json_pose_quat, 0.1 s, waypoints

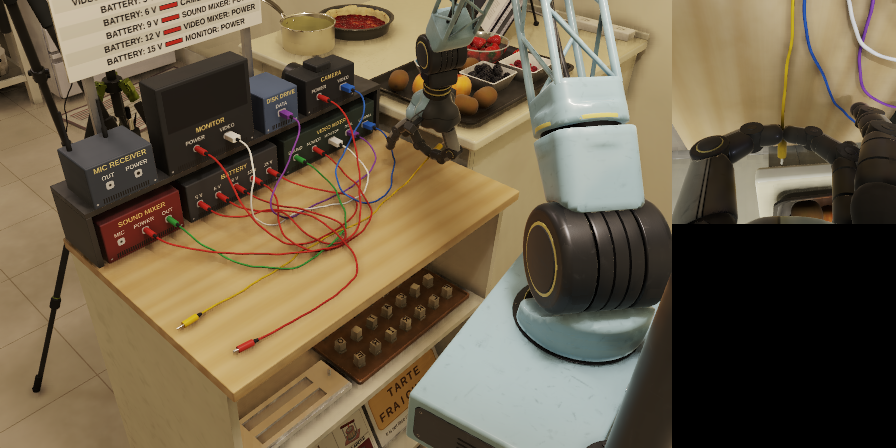R 553 -520 63, 10 -17 -98, 98 -14 13, 0, tips 0 -13 157, 30 95 176, 0 8 159, -30 99 175. Camera -56 687 832, 48 -65 -59, -81 -59 0
{"arm": {"position": [0.553, -0.520, 0.063], "rotation": [0.099, 0.755, 0.648, -0.019], "gripper": 0.000, "thumb": [0.000, -0.013, 0.157], "index": [0.030, 0.095, 0.176], "middle": [0.000, 0.008, 0.159], "ring": [-0.030, 0.099, 0.175]}}

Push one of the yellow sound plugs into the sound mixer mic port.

{"arm": {"thumb": [0.000, -0.011, 0.155], "middle": [0.000, 0.003, 0.156]}}
